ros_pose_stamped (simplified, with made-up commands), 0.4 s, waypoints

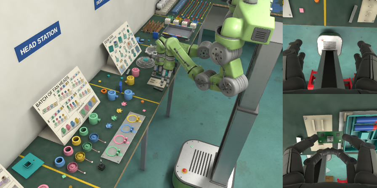R 518 -223 73, 1 0 -100, -1 -100 0, 54, tips 19 -34 146, 18 36 146, -18 6 142, -18 -5 142. L 388 6 211, 0 0 -100, 0 -100 0, 126, tips 18 74 147, 18 -74 147, -18 -74 147, -18 74 147. Base. Camera 72 1331 1197, 27 -72 -64, -93 -37 3
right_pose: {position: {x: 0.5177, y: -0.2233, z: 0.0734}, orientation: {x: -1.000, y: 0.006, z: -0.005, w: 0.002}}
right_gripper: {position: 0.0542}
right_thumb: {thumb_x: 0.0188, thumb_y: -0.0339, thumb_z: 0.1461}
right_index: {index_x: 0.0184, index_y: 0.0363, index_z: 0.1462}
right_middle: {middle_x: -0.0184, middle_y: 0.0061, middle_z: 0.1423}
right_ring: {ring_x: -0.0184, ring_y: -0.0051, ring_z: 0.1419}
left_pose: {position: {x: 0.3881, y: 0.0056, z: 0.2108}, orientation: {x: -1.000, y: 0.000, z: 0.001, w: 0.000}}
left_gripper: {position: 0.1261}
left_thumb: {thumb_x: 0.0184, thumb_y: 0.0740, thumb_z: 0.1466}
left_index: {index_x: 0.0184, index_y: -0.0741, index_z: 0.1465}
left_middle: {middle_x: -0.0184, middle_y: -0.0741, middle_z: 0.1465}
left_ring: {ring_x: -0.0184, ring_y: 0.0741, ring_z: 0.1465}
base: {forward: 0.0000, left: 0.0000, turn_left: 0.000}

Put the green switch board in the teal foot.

right_pose: {position: {x: 0.4746, y: -0.3119, z: 0.0738}, orientation: {x: -1.000, y: 0.007, z: -0.001, w: 0.001}}
right_gripper: {position: 0.0395}
right_thumb: {thumb_x: 0.0188, thumb_y: -0.0173, thumb_z: 0.1422}
right_index: {index_x: 0.0184, index_y: 0.0111, index_z: 0.1402}
right_middle: {middle_x: -0.0184, middle_y: -0.0058, middle_z: 0.1365}
right_ring: {ring_x: -0.0184, ring_y: 0.0060, ring_z: 0.1365}
left_pose: {position: {x: 0.3889, y: 0.0046, z: 0.2105}, orientation: {x: -1.000, y: 0.000, z: 0.000, w: 0.000}}
base: {forward: 0.0000, left: 0.0004, turn_left: 0.000}
